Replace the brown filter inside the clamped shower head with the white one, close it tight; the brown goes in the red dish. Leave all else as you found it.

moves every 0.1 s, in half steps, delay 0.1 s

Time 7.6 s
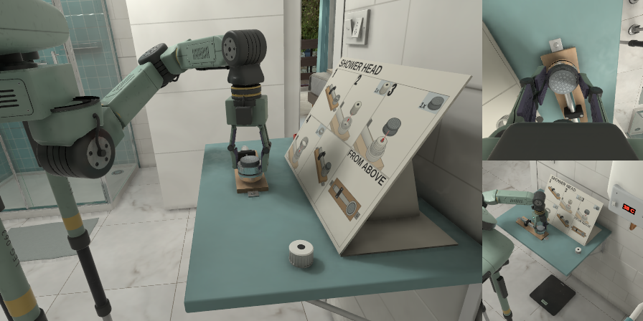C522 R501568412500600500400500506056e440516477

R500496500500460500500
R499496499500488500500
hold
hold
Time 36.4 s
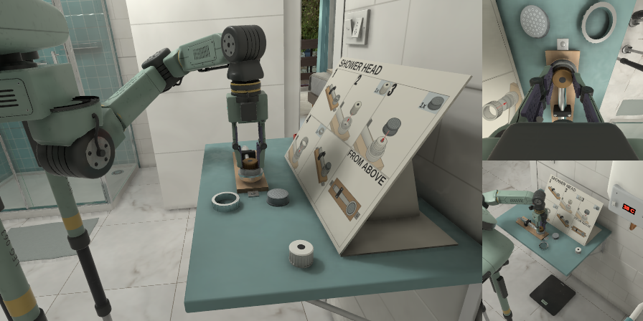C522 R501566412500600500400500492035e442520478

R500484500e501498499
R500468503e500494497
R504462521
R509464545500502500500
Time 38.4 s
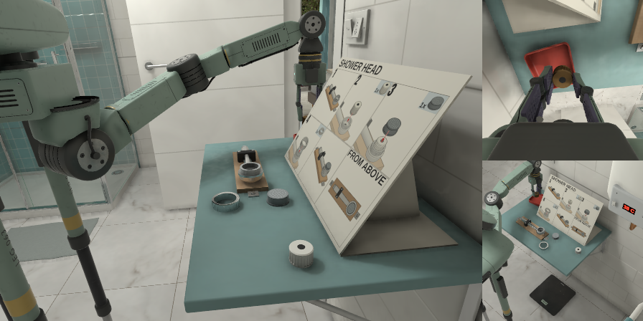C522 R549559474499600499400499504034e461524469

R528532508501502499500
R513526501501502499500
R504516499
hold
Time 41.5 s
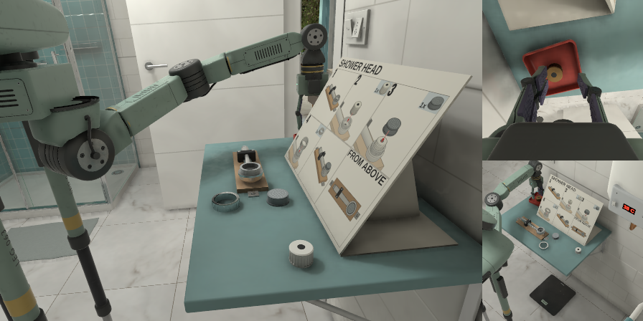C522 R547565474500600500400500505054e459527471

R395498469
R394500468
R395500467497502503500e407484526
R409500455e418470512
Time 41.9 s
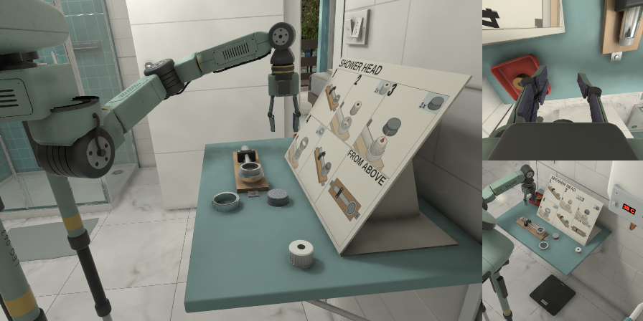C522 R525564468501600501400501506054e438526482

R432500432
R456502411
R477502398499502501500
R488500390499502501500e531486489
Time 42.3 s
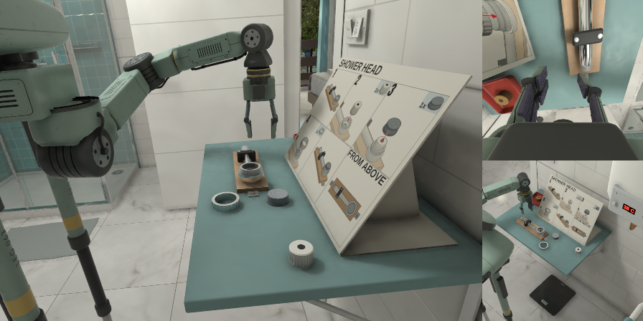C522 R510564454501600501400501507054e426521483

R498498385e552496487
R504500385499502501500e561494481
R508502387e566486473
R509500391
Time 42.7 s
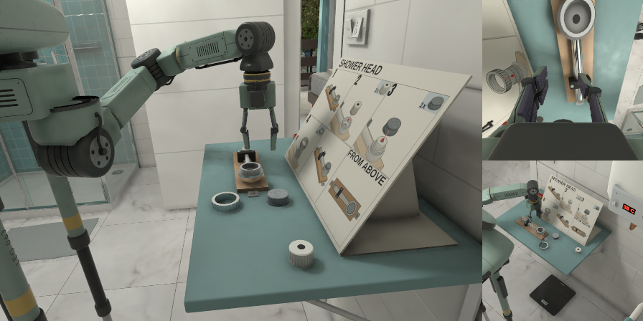C522 R508564430500600501400500509054e435519480

R512500388497502500500
R515500388e573484457
R515500388e580496453
R515500388e579494446
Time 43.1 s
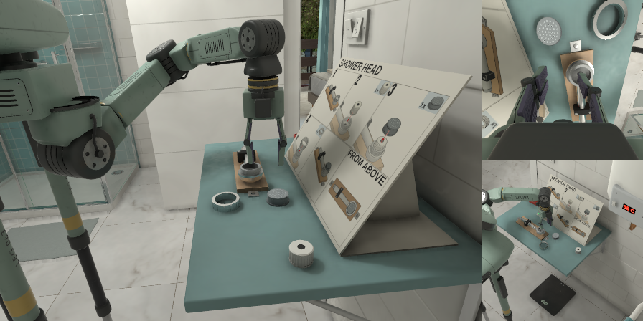C522 R511564407500600501400500510054e450514472

R515500391500502500500e582506443
R515500391e583514439
R515500391497502500500e575508433
R515500391e566498425
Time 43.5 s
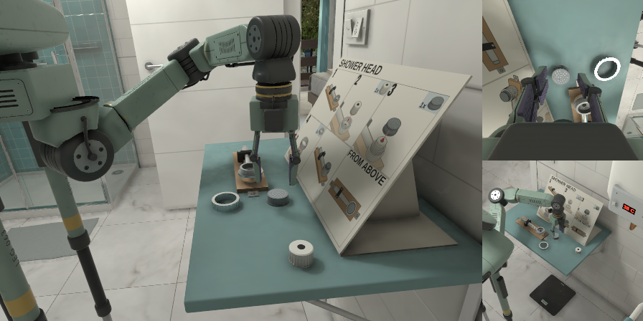C522 R514564383500600501401499511054e468515459

R515500391499502499500
R515502397
R512502408
R511502426
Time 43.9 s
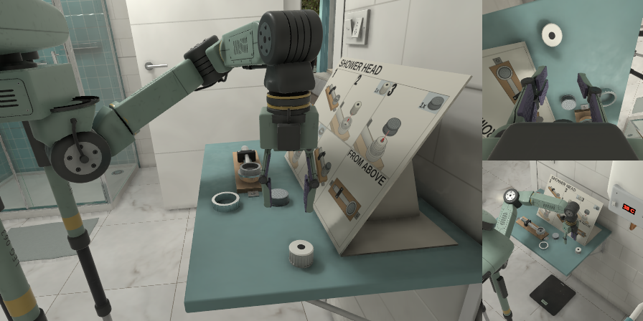C522 R517564360499600500401499512054e481513441

R508504443499502499500
R505508463
R504512476
R501514487
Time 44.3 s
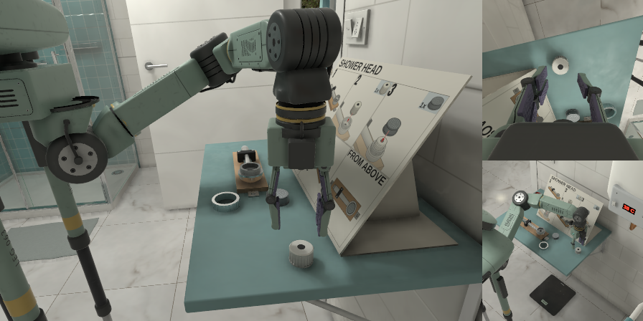C522 R519565347500600500401500513054e486513430

R501514496
R500510500
hold
hold
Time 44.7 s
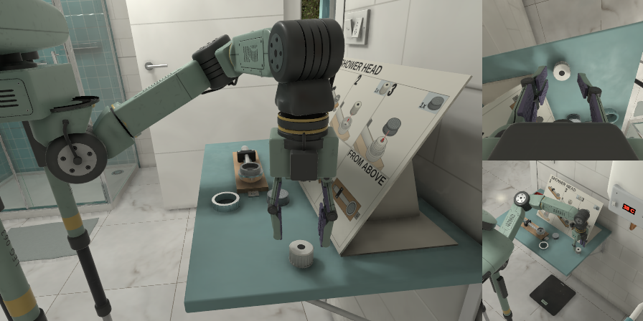C522 R519568345500600500401500512054e487514429

hold
R501512501
R503524500
R503528500
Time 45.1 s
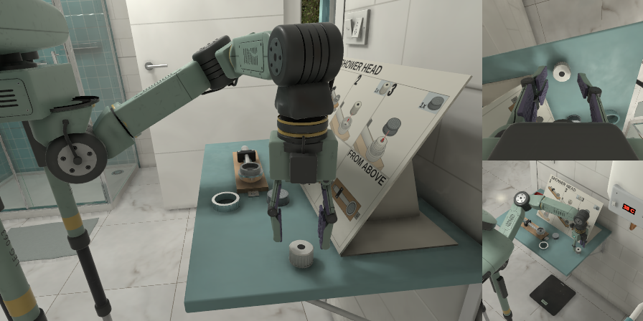C522 R519570345500600500401500513054e487514429

R500522500
R500518500
R500514500
hold
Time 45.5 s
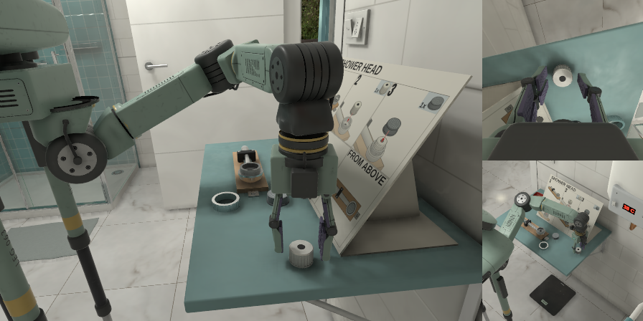C522 R520574345500600500401500512054e488516430

hold
hold
R500500500500500500460
R500500500500500500460
R500500500500500500460
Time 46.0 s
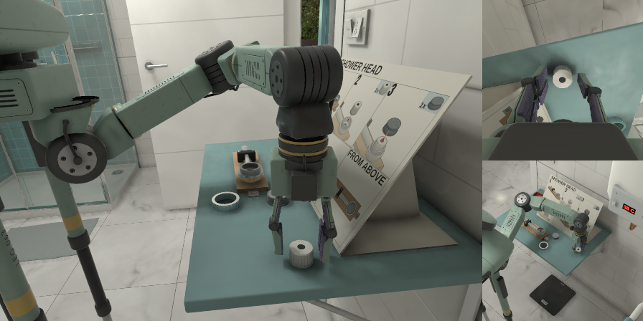C522 R519575345500600500401500512053e488517430

R500500500500500500460
R500500500500500500460
hold
hold
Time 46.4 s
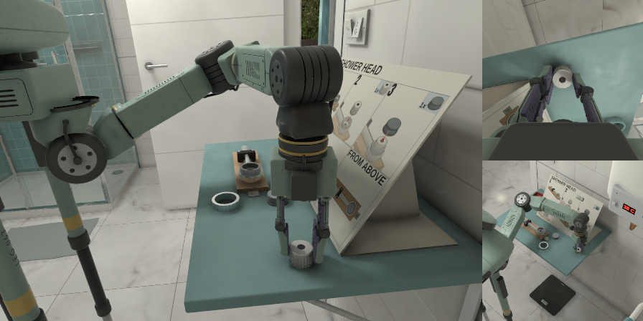C522 R519575345500600500401500512035e488517430

hold
R500492500e501502499
R500476500e499496499
R497454509500496500500e492484503
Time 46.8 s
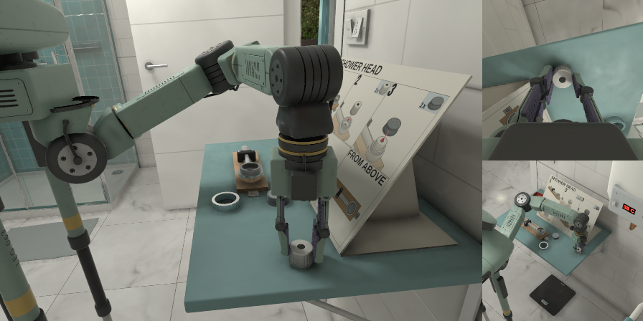C522 R519574345500600500401500512035e488517430

R494432523500492500500
R488430547500490500500
R481442574500488500500
R475464593501488501500
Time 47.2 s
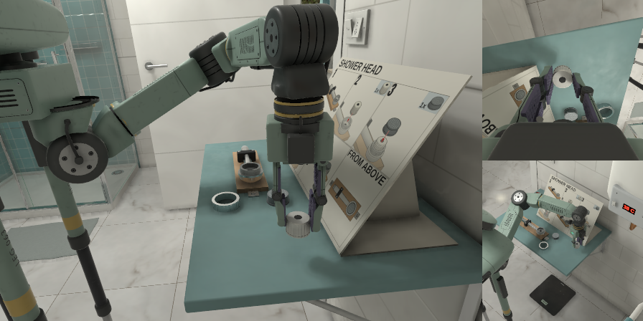C522 R518562350500600500400500508034e484512433

R471484603501488501500
R471496609501486501500e438506588
R471500606501486501500e438516582
R469502608500486503500
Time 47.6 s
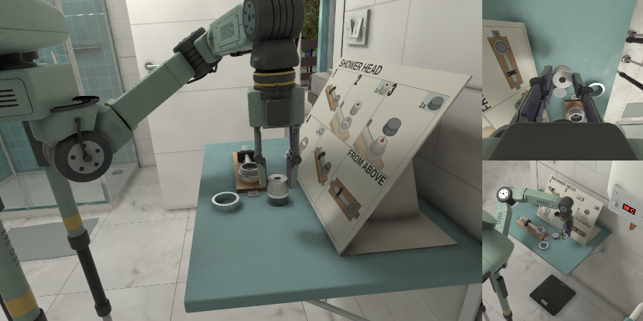C522 R512557372501600500400501498034e471510451

R469502608500486503500
R472502605501486501500
R474504601501486501500e428520558
R476504586501488501500e438522548
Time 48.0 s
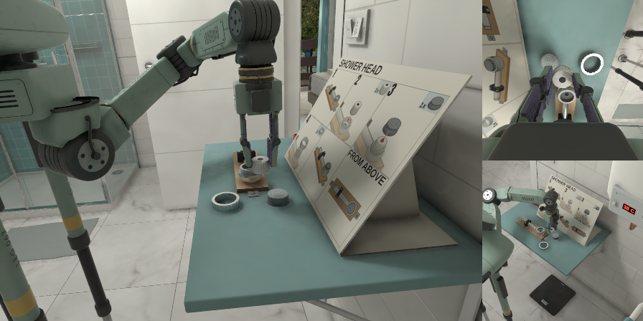C522 R506557395501600499401500487034e455513468

R479506572501488501500
R486512551501492501500
R493518530501494501500
R499516510
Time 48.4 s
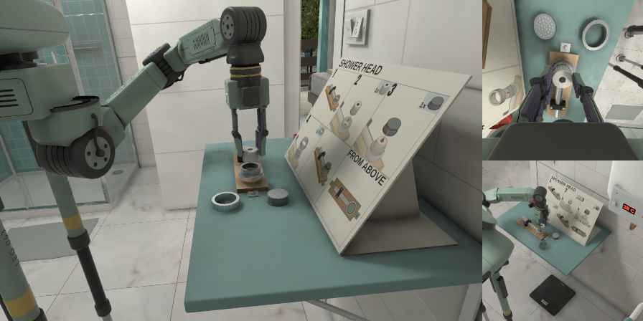C522 R502559410500600500402500479034e443517476

hold
hold
hold
R499508499
R499516499
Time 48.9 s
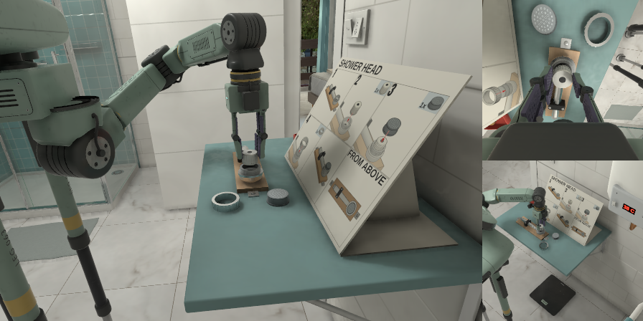C522 R501561412500600500402500478034e442518477

R500518500
R501516501
R500514500
R500510500
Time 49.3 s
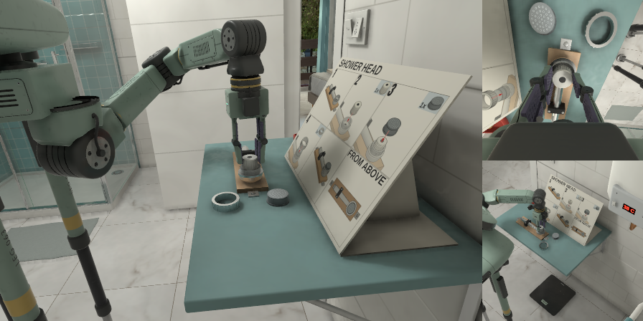C522 R501564412500600500402500478034e442519478

R500508500
R500508500
hold
hold
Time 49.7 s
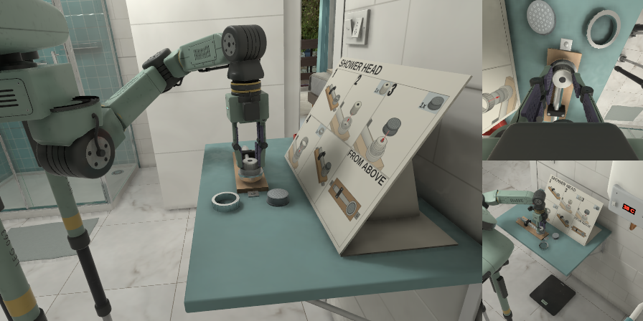C522 R501566411500600500402500478034e442520478

R500502500500500500526
hold
R500502500
hold
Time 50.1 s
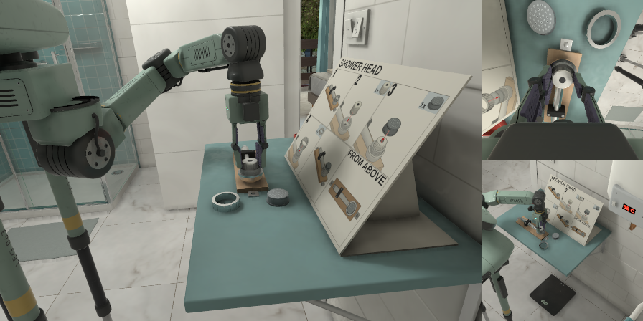C522 R501566411500600500402500478042e442520478

hold
hold
R500492500
R500478500
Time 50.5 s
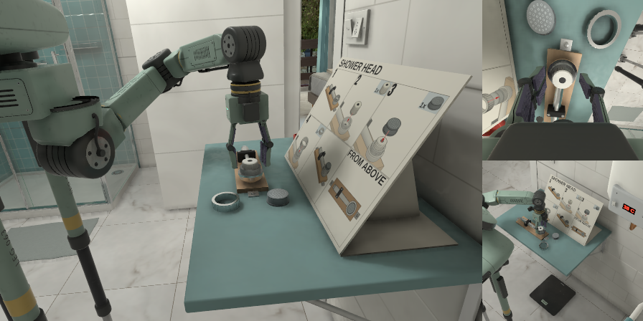C522 R501566411500600500402500478061e442520478

R507468490
R518470473500504500500e531486480
R534482452500506500500e554488469
R548494432500508500500e573486454
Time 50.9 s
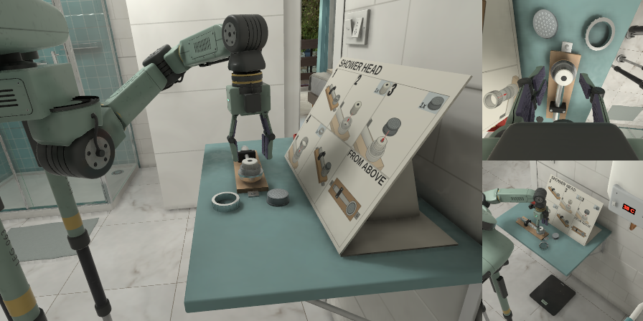C522 R503561409500600500402500479061e445517476

R551506426500510500500
R542518438500510500500
R528528457499508499500
R517532474499508499500
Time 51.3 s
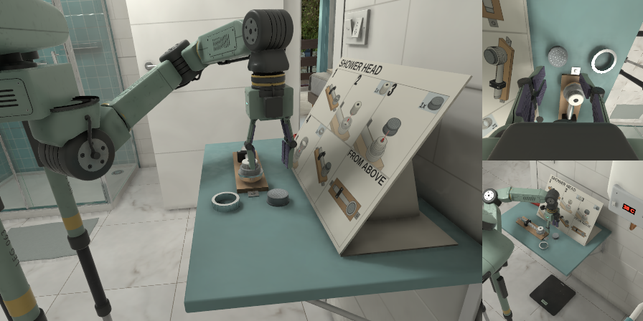C522 R513562395499600500401499486061e460515466

R508532489500508497500
R504526496500506497500
R500520500500504500500
R500514500
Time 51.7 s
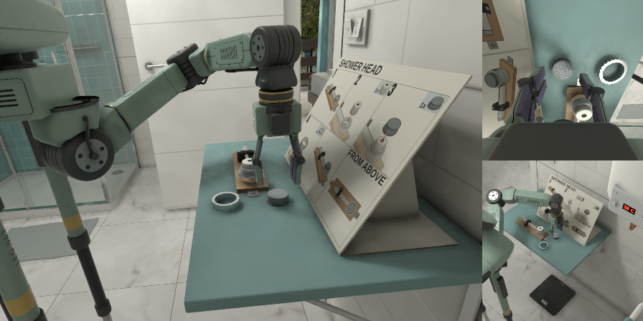C522 R515568391500600500400500491061e463518464

R500510500
hold
hold
hold
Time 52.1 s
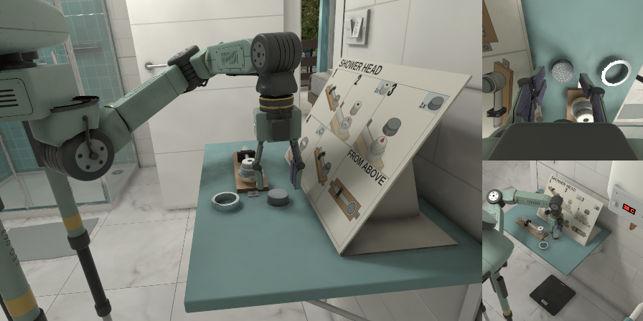C522 R515570391500600500400500492061e464519465

R500512500
R500524500
R500528500
R500524500
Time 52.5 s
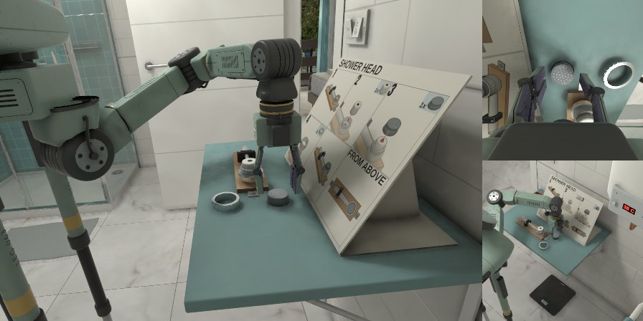C522 R515574391500600500400500492061e464520465

R500518500
R500514500
hold
hold
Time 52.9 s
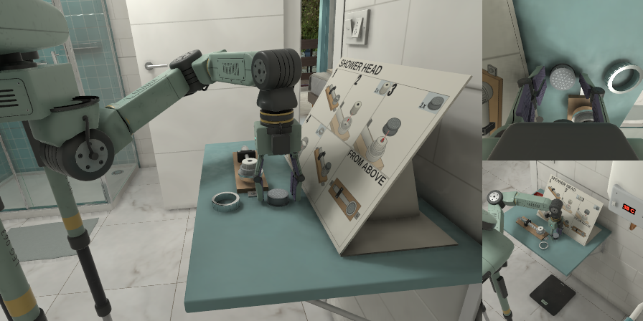C522 R515577391500600500400500492061e464521465

hold
R499500501500500500460
R500500500500500500460
R500500500500500500460
R500500500500500500460e501506501
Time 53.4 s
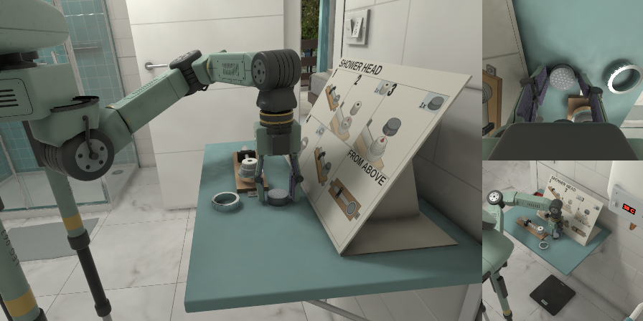C522 R515577391500600500400500492053e464521466

R500500500500500500460e501506501
R500500500500500500490e501504501
R500500500500500500490
R500500500500500500490
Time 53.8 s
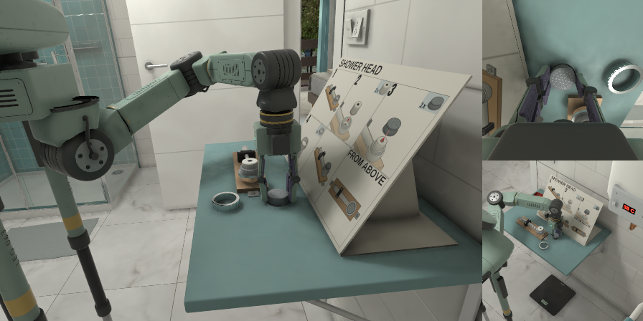C522 R515577391500600500400500492043e464522466

R500492500
R500476500
R499454501500498500500
R496432507500494500500
